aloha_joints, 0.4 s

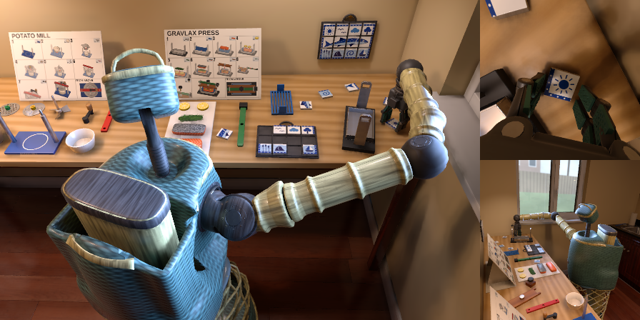R joints 133 59 42 81 -68 -84 45, 774 -594 24, 0 0 -100, -56 -83 0, 62. Torso joints 428. Base. Camera -516 -502 997, 64 29 -71, 38 -92 -4
[2.319, 1.033, 0.728, 1.411, -1.192, -1.474, 0.792, 0.56, 0.428, 0.000, 0.000, 0.000]

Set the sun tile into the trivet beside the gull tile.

[2.317, 1.033, 0.727, 1.412, -1.192, -1.471, 0.792, 0.56, 0.428, 0.000, 0.000, 0.000]
